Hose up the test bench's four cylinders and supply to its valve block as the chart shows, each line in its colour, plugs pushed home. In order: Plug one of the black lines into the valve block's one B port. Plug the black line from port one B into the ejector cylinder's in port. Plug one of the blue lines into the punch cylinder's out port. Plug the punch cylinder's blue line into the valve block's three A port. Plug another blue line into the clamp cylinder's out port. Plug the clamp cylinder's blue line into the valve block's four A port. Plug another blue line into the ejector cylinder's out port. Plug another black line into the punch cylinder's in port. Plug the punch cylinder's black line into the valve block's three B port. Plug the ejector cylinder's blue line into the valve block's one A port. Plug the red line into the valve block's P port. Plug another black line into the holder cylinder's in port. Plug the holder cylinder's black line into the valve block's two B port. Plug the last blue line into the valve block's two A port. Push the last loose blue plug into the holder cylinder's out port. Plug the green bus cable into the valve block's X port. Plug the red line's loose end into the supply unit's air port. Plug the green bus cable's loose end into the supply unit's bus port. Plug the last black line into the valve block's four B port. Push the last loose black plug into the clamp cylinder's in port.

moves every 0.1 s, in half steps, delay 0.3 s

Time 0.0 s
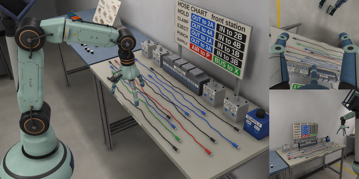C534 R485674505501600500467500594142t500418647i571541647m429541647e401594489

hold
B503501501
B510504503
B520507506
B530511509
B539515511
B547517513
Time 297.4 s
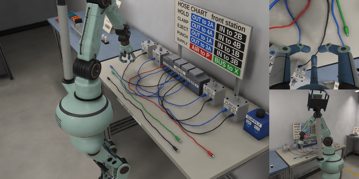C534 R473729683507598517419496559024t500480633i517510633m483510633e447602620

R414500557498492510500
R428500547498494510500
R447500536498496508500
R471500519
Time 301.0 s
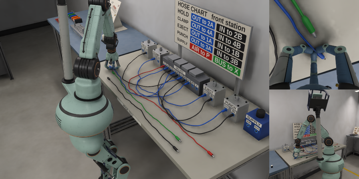C534 R445749694495599513417489554005t500488633i513506634m495502634e444613642

R502474502
hold
hold
hold
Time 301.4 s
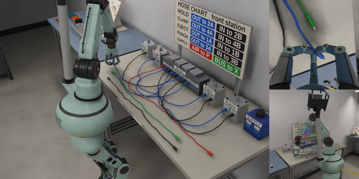C534 R446740695495599513417489554003t500490632i512506634m495501633e443608636

R511496524500508500500t500502499i493497496m505499496
R522490551500518500500t500504497i491496494m508497494
R533486573500524500500t500505497i490495493m509496493
R539484586502530500500
R540482594502532500500
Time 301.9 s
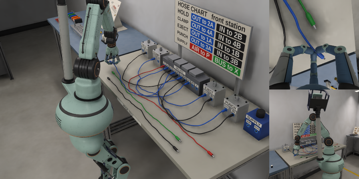C534 R447739697495599513418489556003t500490632i512506633m495501633e443609636

R542482594502532500500
R542482594502532498500t500505497i489495493m510497493
R542482592502532498500
R545486584502532498500t500506496i487494492m512496491
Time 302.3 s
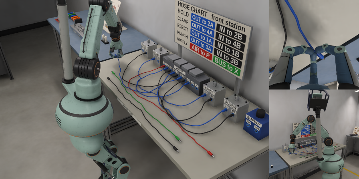C534 R454736712497599514430488570002t500491632i512505633m495501633e445615643

R549490570502534498500i488495492m511496492
R540496542502534500500i487494492m512495491
R525500515502534500500t500508495i486493490m513495489
R516502503504536498500t500507495i487494491m512495490
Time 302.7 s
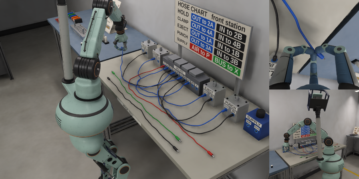C534 R463732733501599514449488585002t500491632i512505633m495501633e448625653

R510502498502536498500t500505497i490496493m510497493
R508502496502536500500i490496494
R510504494502536500500
R510504492500536500500
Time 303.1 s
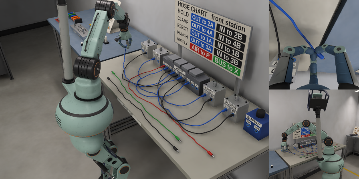C534 R471731740505599514473488595002t500491632i511505633m495501633e450629656

R510504490500534500500
R510504488502536498500
R511504486502536498500
R511506484500536500500
